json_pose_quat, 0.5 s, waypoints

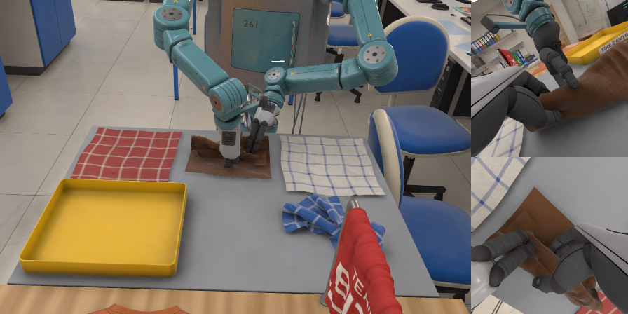R 453 -44 44, -82 -6 -57, 57 4 -82, 44, tips 15 18 125, 21 77 126, 4 77 125. L 446 4 37, 42 -23 -88, -90 -6 -42, 3, tips 14 -35 124, 21 -56 126, 5 -49 125. Base. Camera 1446 62 685, -82 -8 -56, -13 99 5
{"right": {"position": [0.453, -0.044, 0.044], "rotation": [0.316, -0.603, -0.649, 0.340], "gripper": 0.044, "thumb": [0.015, 0.018, 0.125], "index": [0.021, 0.077, 0.126], "middle": [0.004, 0.077, 0.125]}, "left": {"position": [0.446, 0.004, 0.037], "rotation": [0.069, -0.689, 0.681, -0.240], "gripper": 0.003, "thumb": [0.014, -0.035, 0.124], "index": [0.021, -0.056, 0.126], "middle": [0.005, -0.049, 0.125]}, "base": [0.000, 0.000, 0.000]}

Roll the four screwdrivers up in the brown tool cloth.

{"right": {"position": [0.460, -0.044, 0.047], "rotation": [0.316, -0.603, -0.649, 0.339], "gripper": 0.053, "thumb": [0.015, 0.013, 0.124], "index": [0.021, 0.080, 0.125], "middle": [0.004, 0.080, 0.125]}, "left": {"gripper": 0.000, "thumb": [0.017, -0.049, 0.120], "index": [0.020, -0.045, 0.122], "middle": [0.005, -0.047, 0.123]}}
